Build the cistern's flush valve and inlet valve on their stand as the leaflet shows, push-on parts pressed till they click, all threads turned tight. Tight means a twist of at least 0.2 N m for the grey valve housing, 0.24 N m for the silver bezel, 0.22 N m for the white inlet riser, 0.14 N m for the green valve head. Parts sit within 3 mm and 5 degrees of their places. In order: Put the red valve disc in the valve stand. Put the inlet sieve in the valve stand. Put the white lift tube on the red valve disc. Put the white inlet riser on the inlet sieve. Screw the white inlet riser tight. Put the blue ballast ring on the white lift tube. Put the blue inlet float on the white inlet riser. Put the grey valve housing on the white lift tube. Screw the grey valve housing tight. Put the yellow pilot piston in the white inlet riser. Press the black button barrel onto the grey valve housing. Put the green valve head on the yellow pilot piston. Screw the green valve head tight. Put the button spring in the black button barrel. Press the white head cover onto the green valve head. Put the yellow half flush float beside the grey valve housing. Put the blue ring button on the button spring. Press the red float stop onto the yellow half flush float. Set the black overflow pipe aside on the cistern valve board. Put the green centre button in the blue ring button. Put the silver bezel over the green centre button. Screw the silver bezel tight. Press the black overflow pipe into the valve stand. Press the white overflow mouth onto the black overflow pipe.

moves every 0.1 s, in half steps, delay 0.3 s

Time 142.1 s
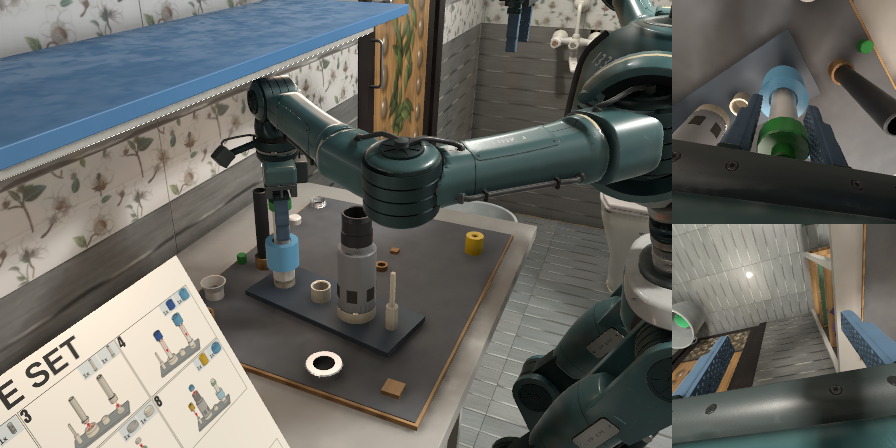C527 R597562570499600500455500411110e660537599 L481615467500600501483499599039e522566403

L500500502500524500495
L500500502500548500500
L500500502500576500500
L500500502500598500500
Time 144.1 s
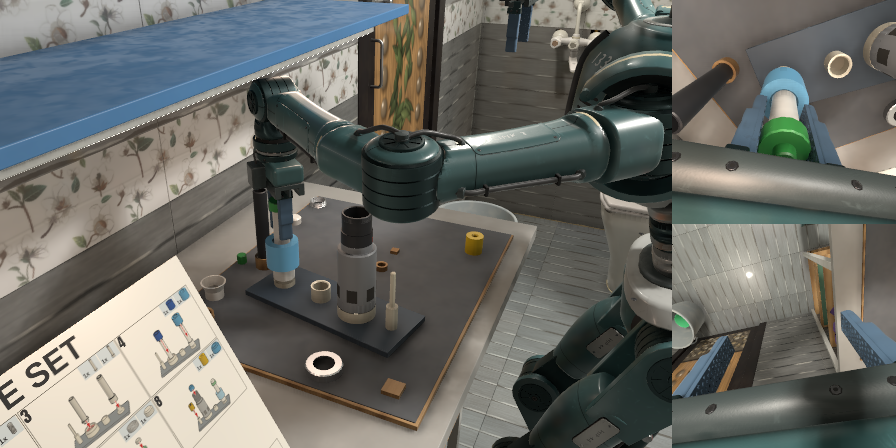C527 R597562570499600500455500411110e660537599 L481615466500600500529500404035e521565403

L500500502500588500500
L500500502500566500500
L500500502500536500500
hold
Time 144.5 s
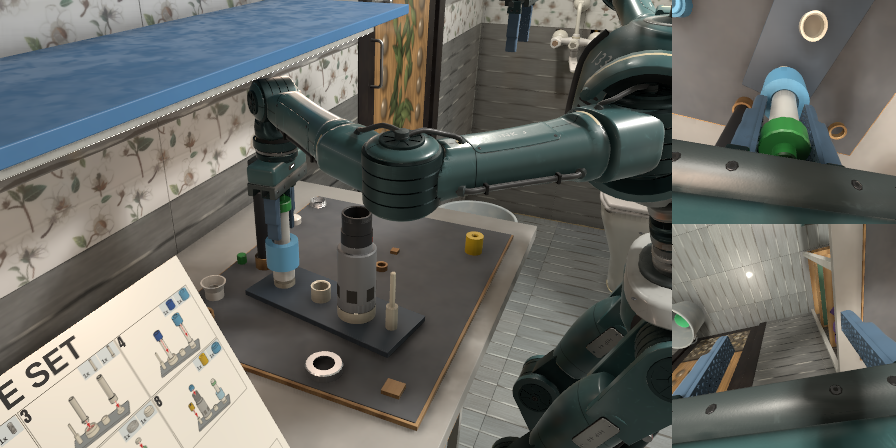C527 R597562570499600500455500411110e660537599 L481615467500600500454500411035e521564403

L500500502500502500500
hold
hold
L500500502500480500510
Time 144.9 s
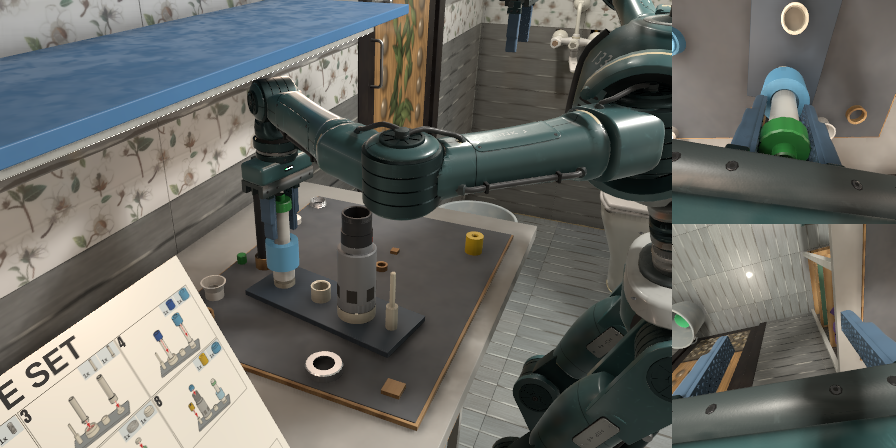C527 R597562570499600500455500411110e660537599 L481615467500600500435500424035e521564403

L500500502500456500509
L500500500500426500500
L500500498500404500500
L500500498500394500500
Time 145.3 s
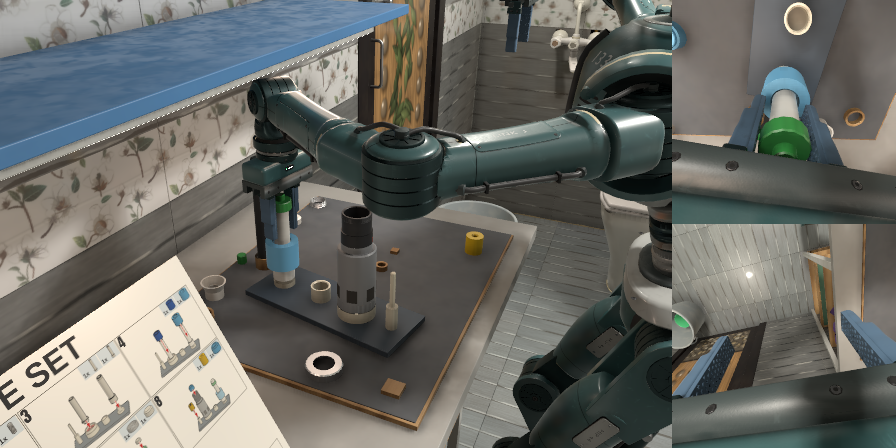C527 R597562570499600500455500411110e660537599 L481615467499600501442500418042e521564403

L500500500500392500500
L500500500500390500500e498496502
L500500500500390500500
L500500500500390500500
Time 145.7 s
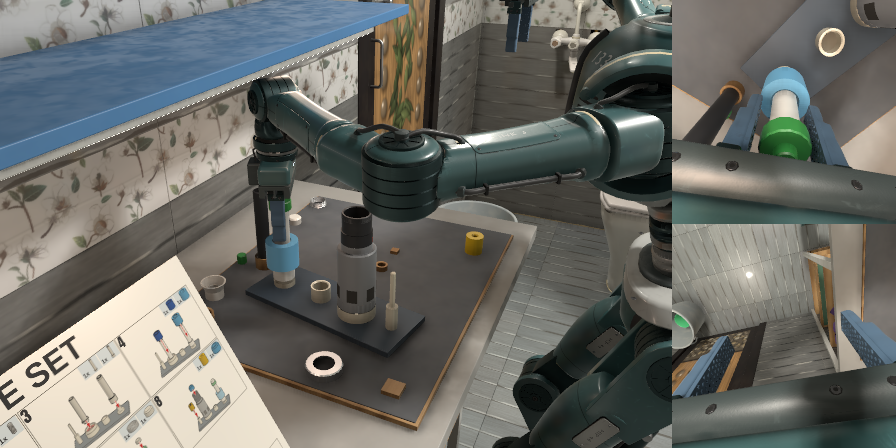C527 R597562570499600500455500411110e660537599 L481615467499600500507500400044e521564403

L500500500500390500500
L500500500500392500500
L500500500500392500500
L500500500500390500500
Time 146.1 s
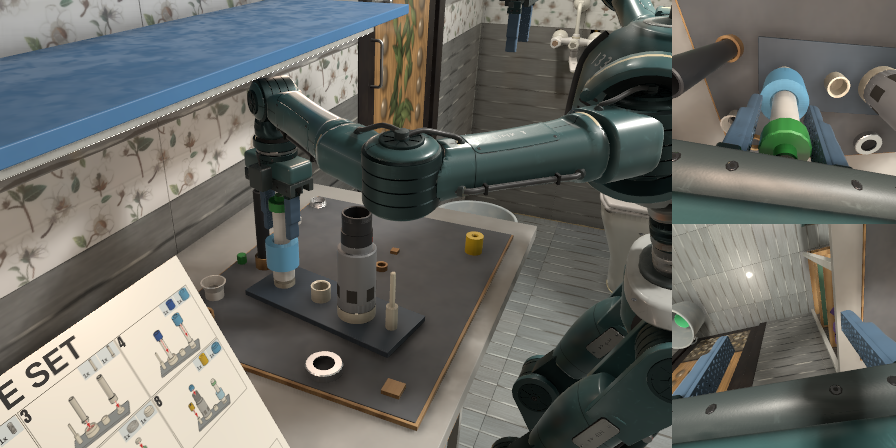C527 R597562570499600500455500411110e660537599 L481615467500600500577500436044e521564403

L500500500500390500500
L500500500500390500500
L500500500500392502500
L500500500500392502500
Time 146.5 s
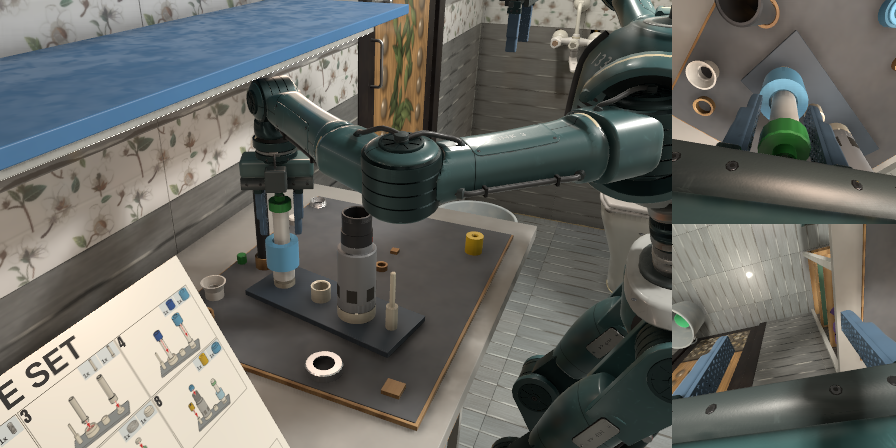C527 R597562570499600500455500411110e660537599 L481615467500600500599500511044e521565403

L500500500500390500500e500498500
L500500500500390500500
L500500500500394500500
L502502500500408500500
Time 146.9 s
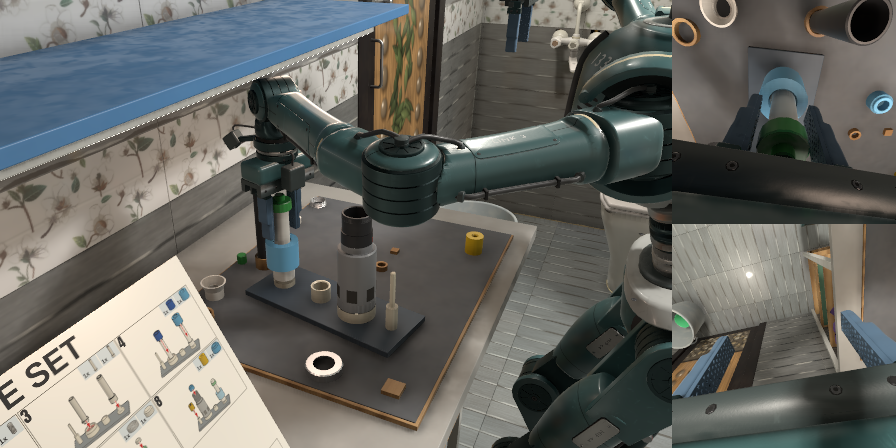C527 R597562570499600500455500411110e660537599 L481615467499600501562500579044e522566403

L500500500500428500500
L500500500500460500500
L500500500500486500500
hold
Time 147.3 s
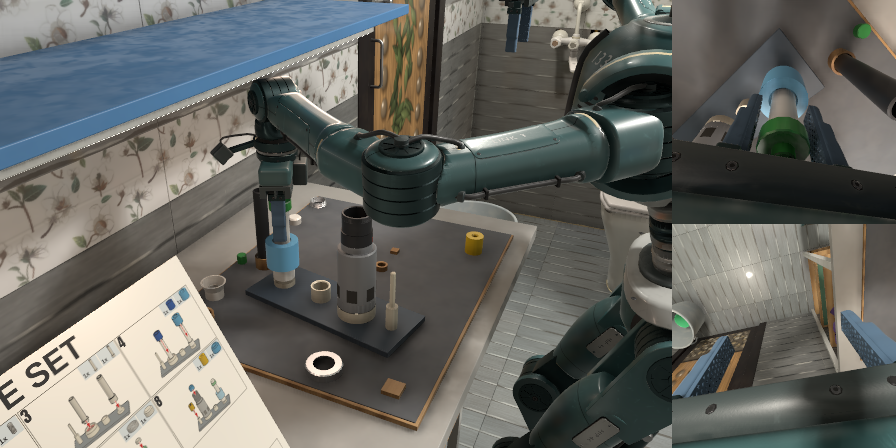C527 R597562570499600500455500411110e660537599 L481615467500600500495500600044e522566403

L500500500500500500487
hold
hold
hold
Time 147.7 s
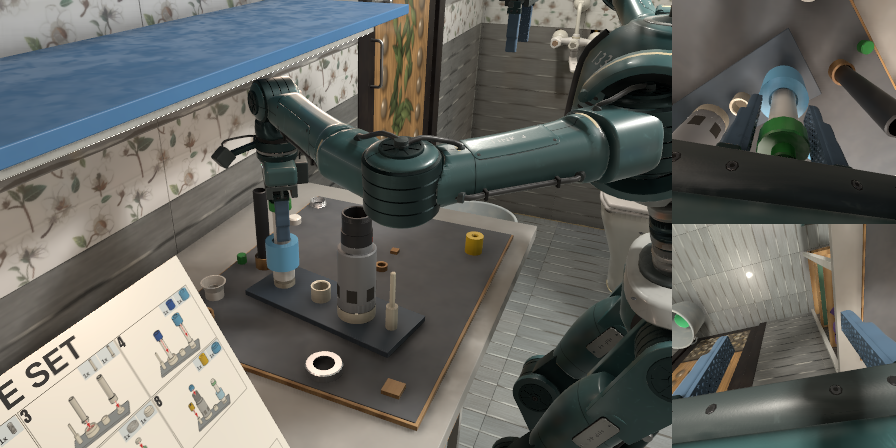C527 R597562570499600500455500411110e660537599 L481615467500600500483499599043e522566403

L500500502500504500500
L500500502500524500495
L500500502500548500500
L500500502500576500500
L500500502500598500500
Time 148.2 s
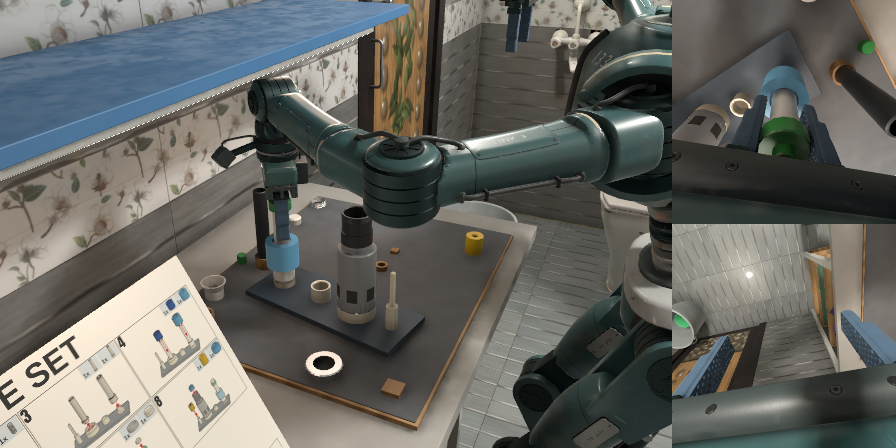C527 R597562570499600500455500411110e660537599 L481615466500600500484500599035e522566403

L500500502500608500500
L500500502500610500500
L500500502500610500500
L500500502500610500500
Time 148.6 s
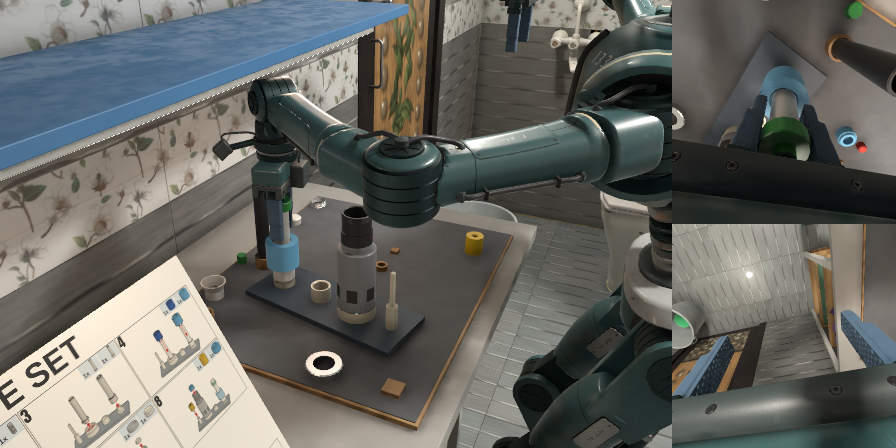C527 R597562570499600500455500411110e660537599 L481615466500600500534500594035e522566403

L500500502500610500500
L500500502500610500500
L500500502500610500500e498492502
L500500502500610500500
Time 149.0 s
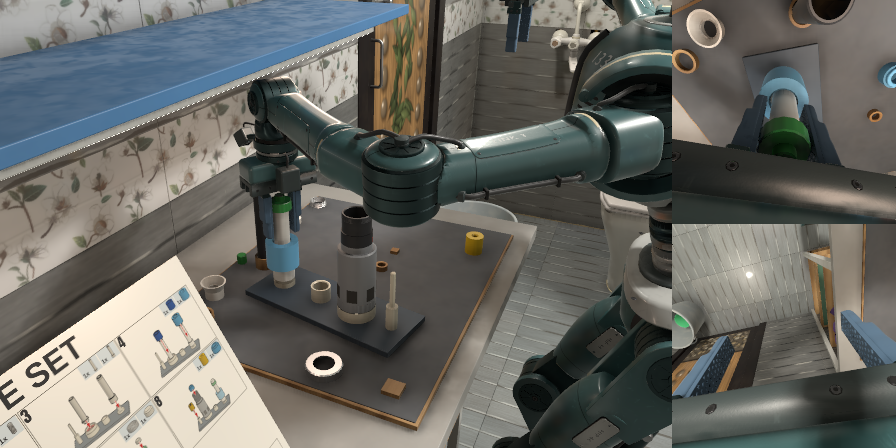C527 R597562570499600500455500411110e660537599 L481615466500600501591500542035e522566403

L500500502500610500500
L500500502500610500500
L500500502500610500500
L500500502500610500500
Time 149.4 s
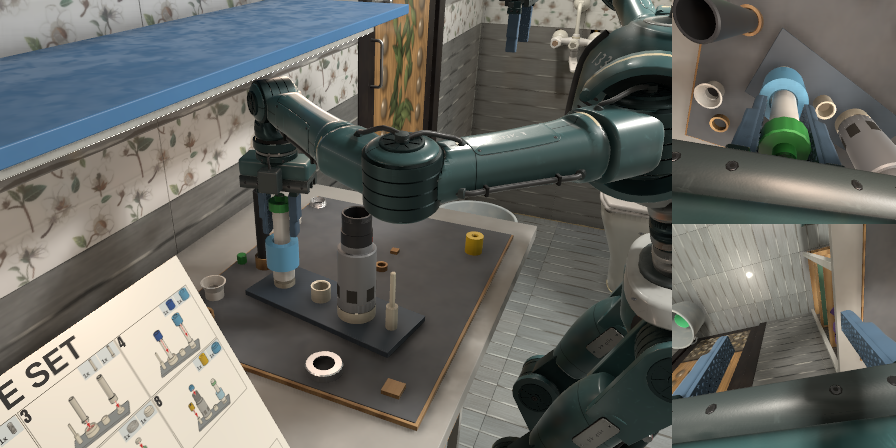C527 R597562570499600500455500411110e660537599 L481615466500600501593500464035e522565403

L500500502500610500500
L500500502500610500500
L500500502500610500500
L500500502500606500500
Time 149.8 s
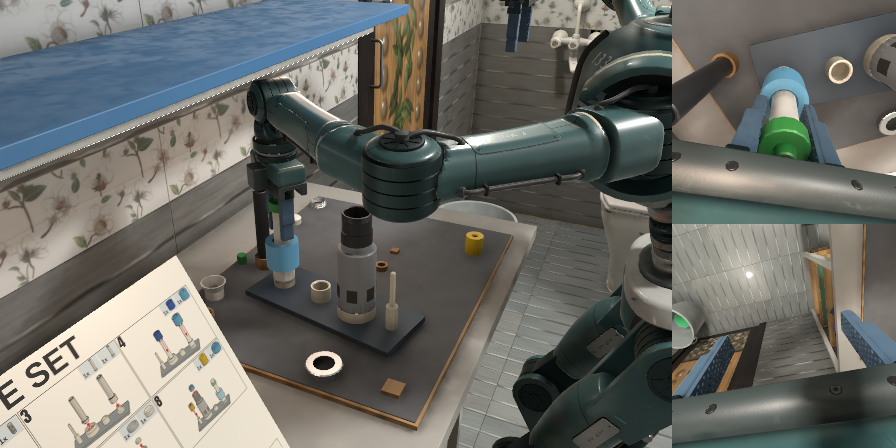C527 R597562570499600500455500411110e660537599 L481615466500600500539500408035e521564403

L500500502500588500500
L500500502500564500500
L500500502500536500500
hold
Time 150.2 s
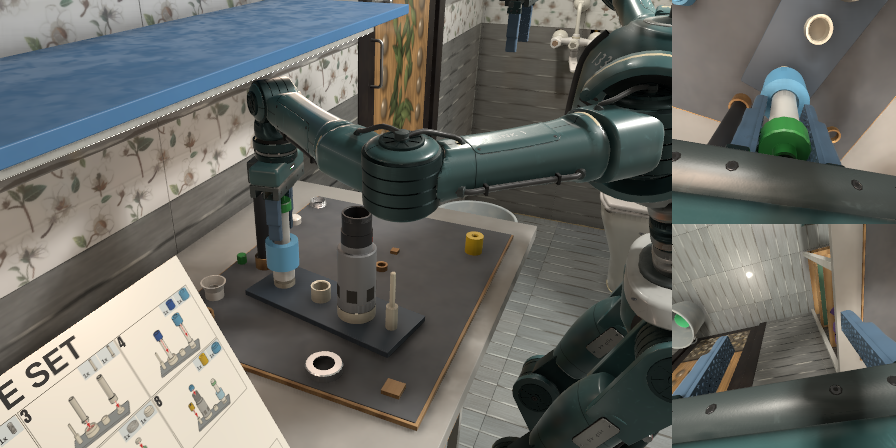C527 R597562570499600500455500411110e660537599 L481615467500600500462500408035e521564403

hold
hold
L500500500500480500510
L500500500500456500509
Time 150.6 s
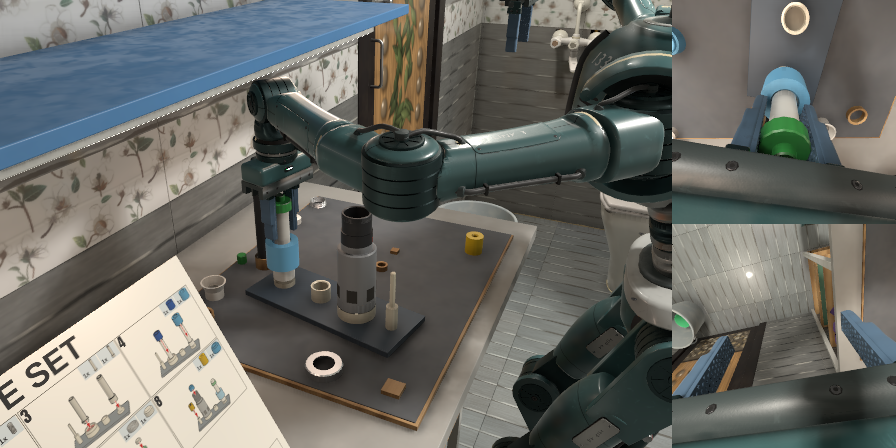C527 R597562570499600500455500411110e660537599 L481615467500600500435500424035e521564403

L500500500500426500500e498494502
L500500500500404500500
L500500500500394500500
L500500500500392500500
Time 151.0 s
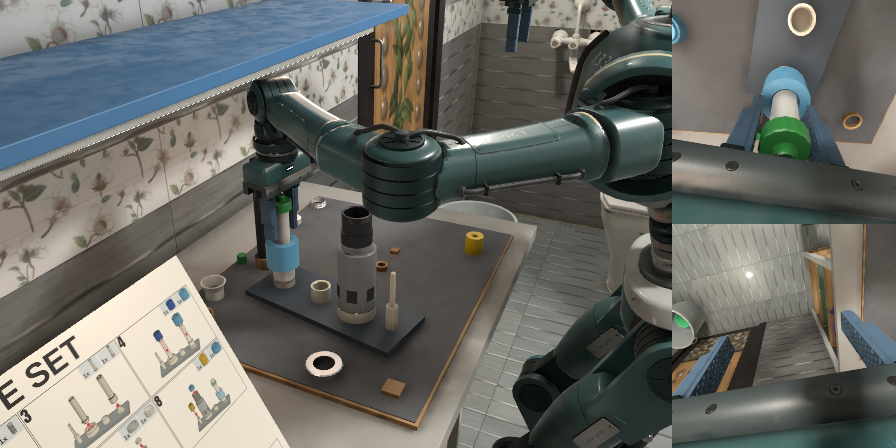C527 R597562570499600500455500411110e660537599 L481615467500600501447500415044e521564403

L500500500500390500500
L500500500500390500500
L502500500500390500500
L500500500500392500500
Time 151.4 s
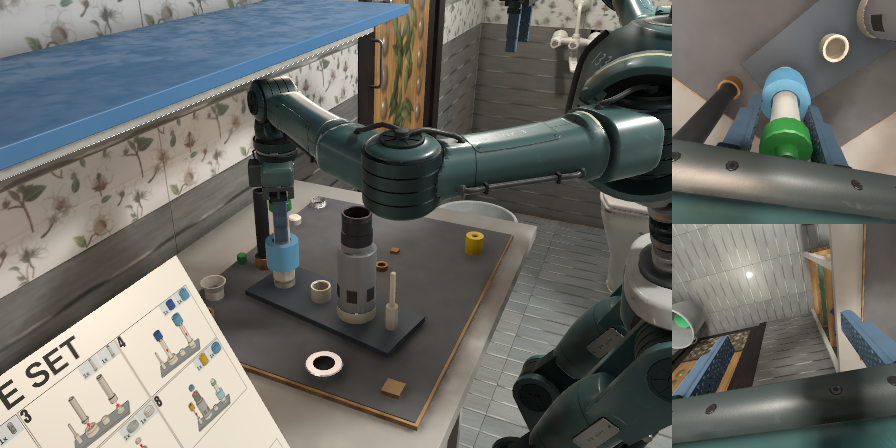C527 R597562570499600500455500411110e660537599 L481615467500600501508501400044e521564403

L500500498500392500500
L500500500500390500500
L500500500500390500500
L500500500500392500500e498496502
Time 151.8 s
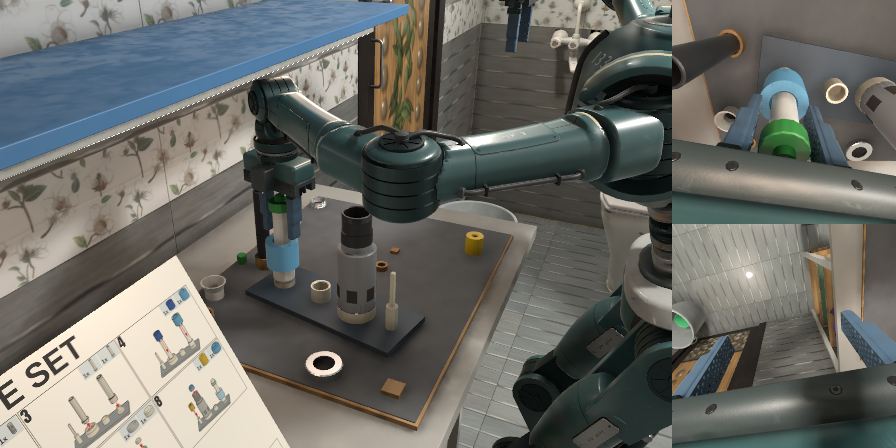C527 R597562570499600500455500411110e660537599 L481615467500600500583501444044e521565403

L500500500500392500500
L500498500500390500500
L500500500500390500500
L500502500500392500500
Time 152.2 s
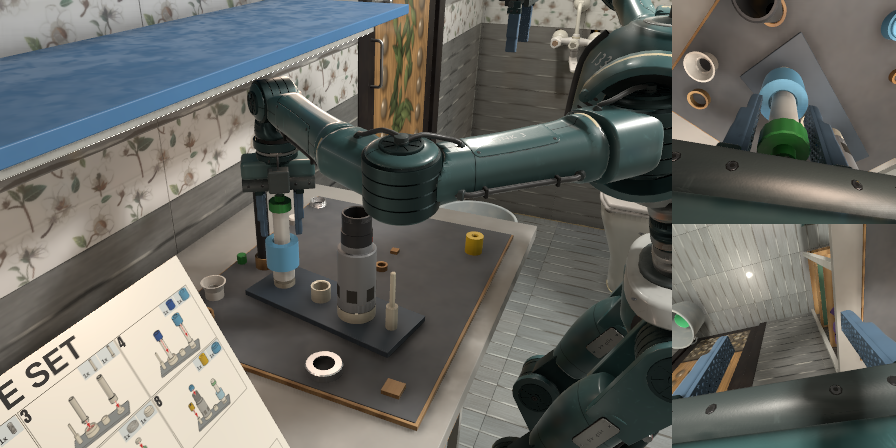C527 R597562570499600500455500411110e660537599 L481615467500600500598500521044e521565403

L500500500500392500500
L500500500500394500500
L500500500500408500500
L500500500500428500500
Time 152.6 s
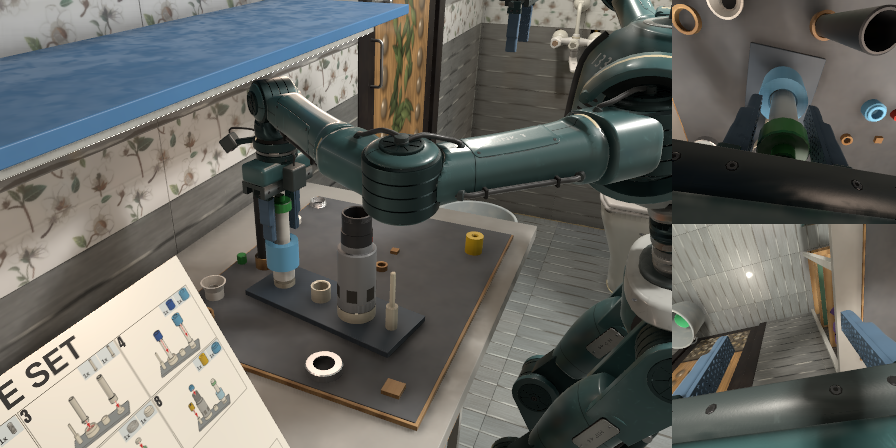C527 R597562570499600500455500411110e660537599 L481615467500600500553500585044e521566403

L500500500500458500500
hold
hold
L500500500500500500487
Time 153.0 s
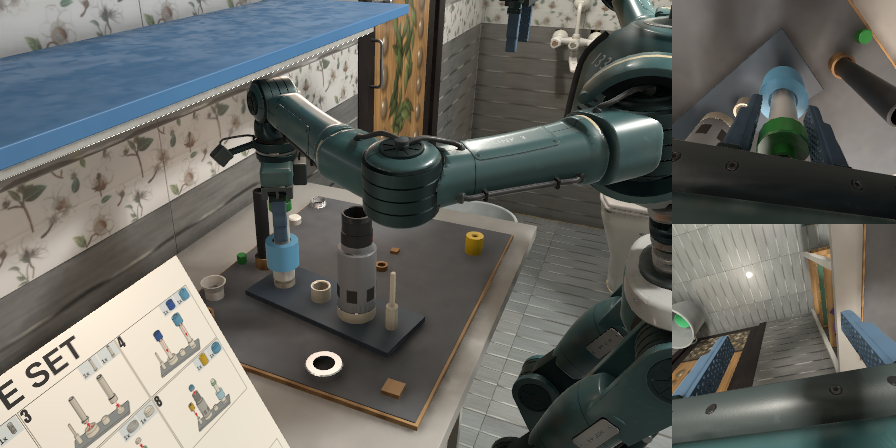C527 R597562570499600500455500411110e660537599 L481615467500600501489499599044e522566403

hold
hold
hold
L500500502500506500500
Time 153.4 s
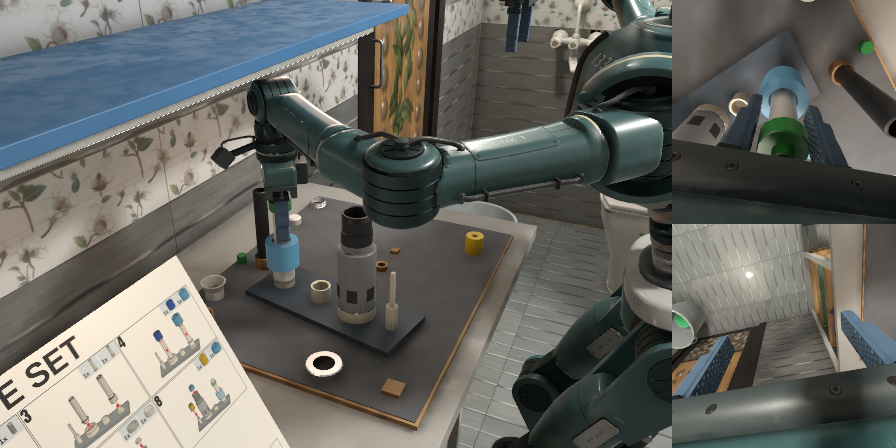C527 R597562570499600500455500411110e660537599 L481615467500600501483499598041e522566403

L500500502500524500495
L500500502500548500500
L500500500500572500500
L500500500500588500500
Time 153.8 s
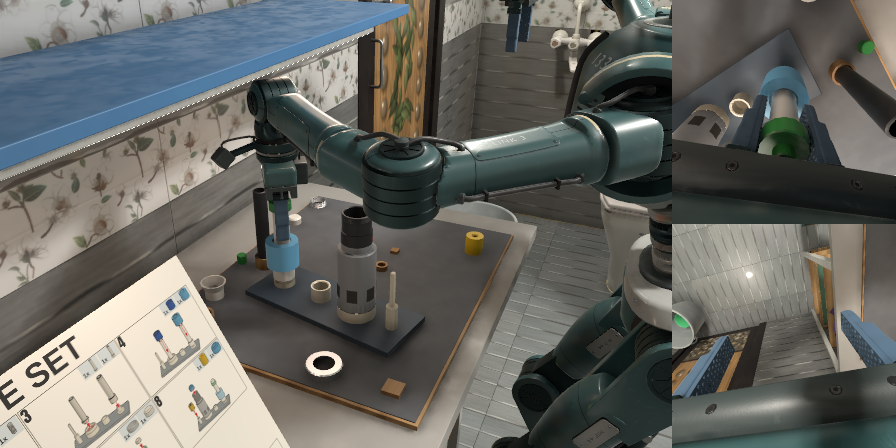C527 R597562570499600500455500411110e660537599 L481615467500600501484499599035e522566403

L500500502500596500500
L500500502500598500500
L500500502500598500500e500492500
L500500502500598500500
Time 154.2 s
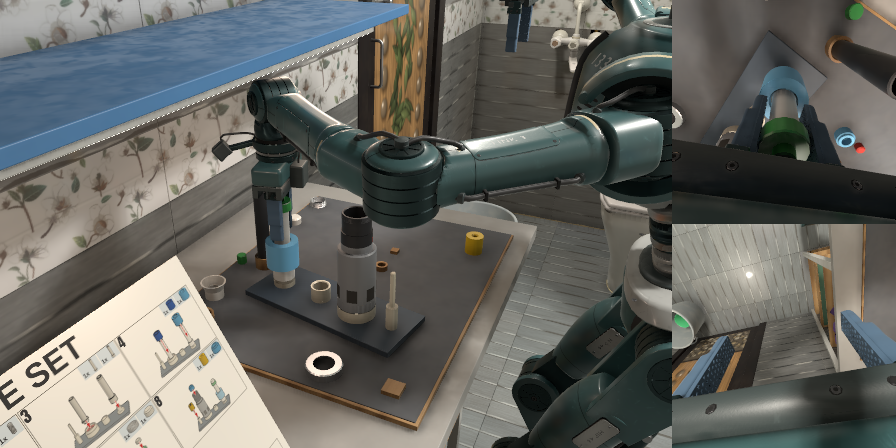C527 R597562570499600500455500411110e660537599 L481615467500600501531499595035e522566403

L500500502500598500500
L500500502500598500500
L500500502500598500500
L500500502500598500500
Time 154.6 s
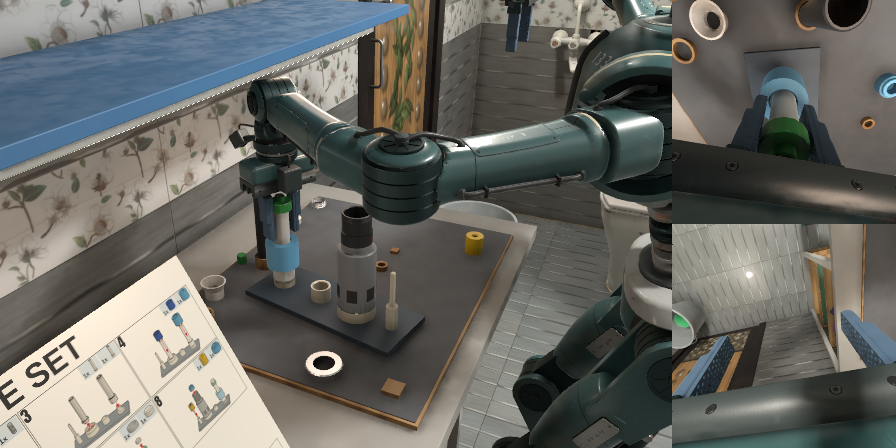C527 R597562570499600500455500411110e660537599 L481615467500600500586500551035e522565403

L500500502500598500500
L500500502500598500500
L500500502500598500500
L500500502500598500500
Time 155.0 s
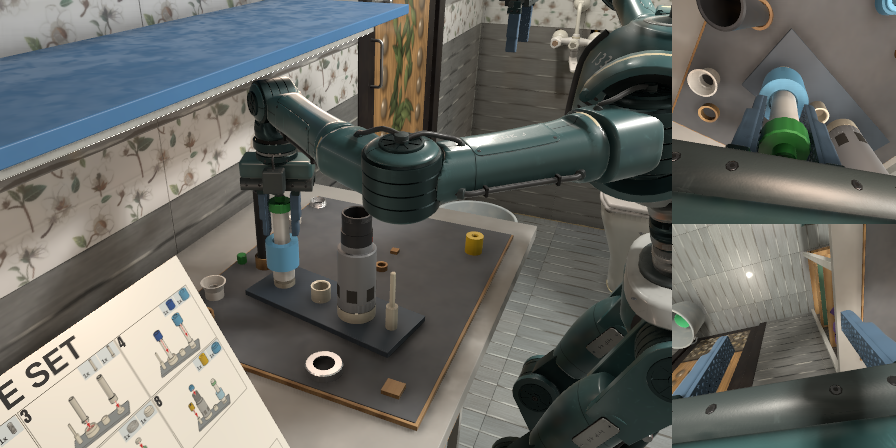C527 R597562570499600500455500411110e660537599 L481615466500600500598500482035e522565403

L500500502500592500500
L500500502500588500500
L500500502500582500500
L500500502500578500500
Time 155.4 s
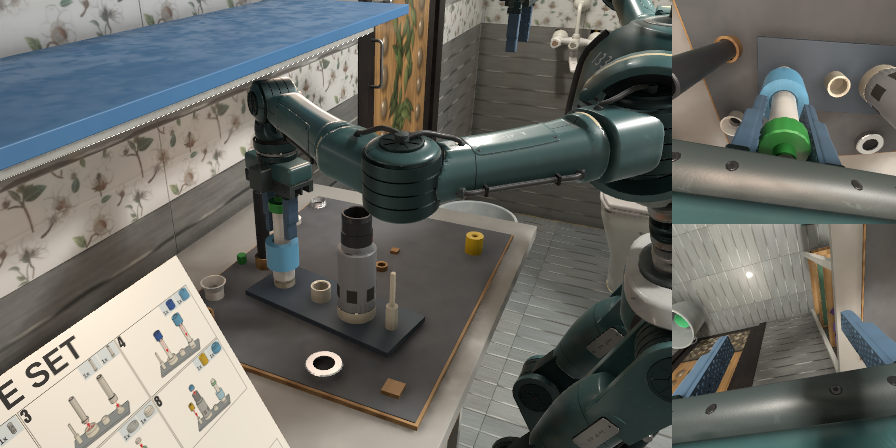C527 R597562570499600500455500411110e660537599 L481615466500600500563500422035e522565403

L500500502500574500500
L500500502500568500500
L500500502500560500500
L500500502500556500500
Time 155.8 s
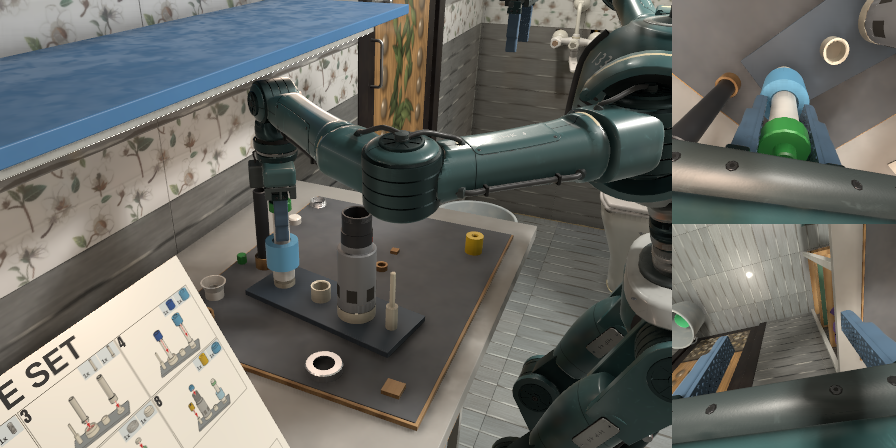C527 R597562570499600500455500411110e660537599 L481615466499600500507500400035e522565403

L500500502500548500500
L500500502500538500500e498492502
L500500502500522500500
hold
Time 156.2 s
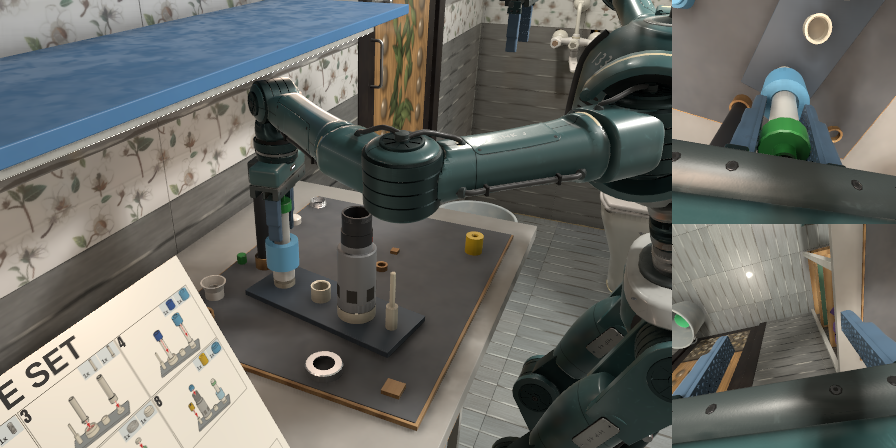C527 R597562570499600500455500411110e660537599 L481615467499600501463500407036e522565403

L500500502500504500500
hold
hold
L500500502500502500510
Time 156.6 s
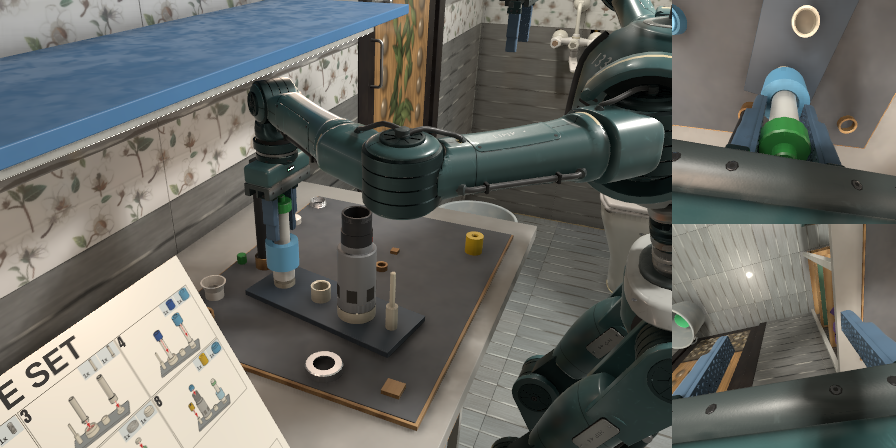C527 R597562570499600500455500411110e660537599 L481615467499600501448500414035e521564403

L500500502500502500509
hold
L500500498
L504500496
L519498486
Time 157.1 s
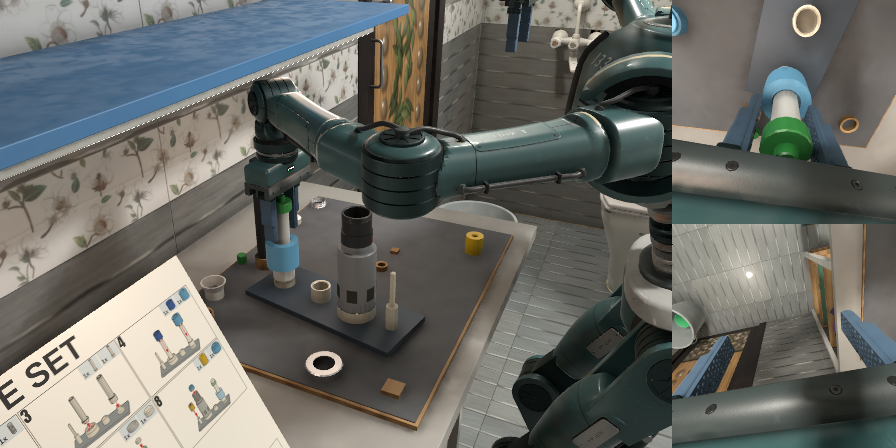C527 R597562570499600500455500411110e660537599 L481615467499600501448500415044e521564403

L536496479
L548494474
L551496480500500500504
L547500506500500502500
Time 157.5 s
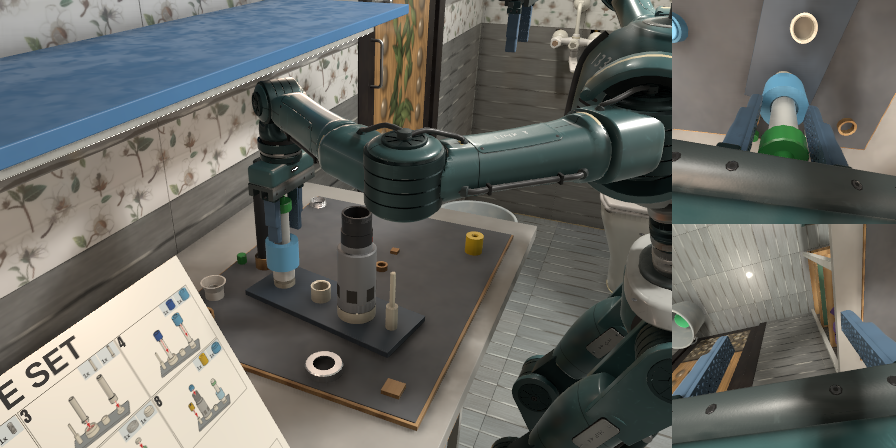C527 R597562571499600500455500411110e660537599 L484615465499600501447500415044e522564401

L541504537502502504500
L534512570504502506500
L527518590504502506500
L518524601505502508500
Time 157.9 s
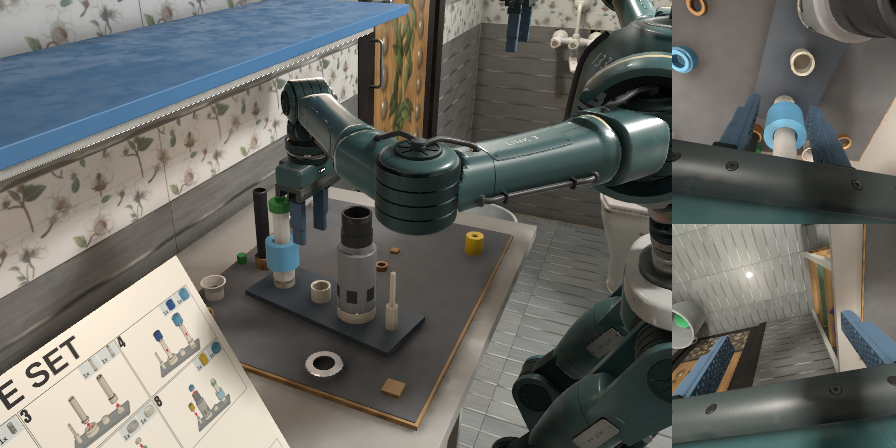C527 R597562570499600500455500411110e660537599 L493614463498600501447500415048e525564394

L508526606507502511500
L498528606509502511500
L490530607509502511500
L486532605509502513500
